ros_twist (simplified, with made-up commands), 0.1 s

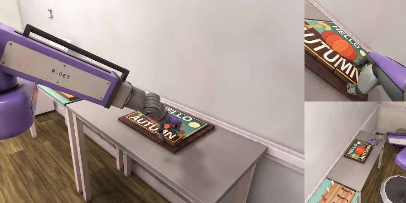R 606 64 765, 9 7 -99, 91 41 11, 47, tips 15 16 122, 23 80 123, 6 77 123, -8 28 65, -16 31 56. Base. Camera 230 -632 1258, 36 84 -40, 92 -39 2

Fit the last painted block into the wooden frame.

twist: {linear: {x: 0.000, y: 0.000, z: 0.000}, angular: {x: 0.00, y: 0.00, z: 0.00}}
gripper: {position: 0.046}
thumb: {thumb_x: 0.000, thumb_y: -0.041, thumb_z: 0.000}
index: {index_x: 0.001, index_y: 0.016, index_z: 0.000}
middle: {middle_x: 0.000, middle_y: 0.031, middle_z: 0.000}
ring: {ring_x: 0.000, ring_y: 0.000, ring_z: 0.000}
little: {little_x: -0.006, little_y: 0.000, little_z: -0.018}
cmd_vel: {linear: {x: 0.000, y: 0.000}, angular: {z: 0.00}}
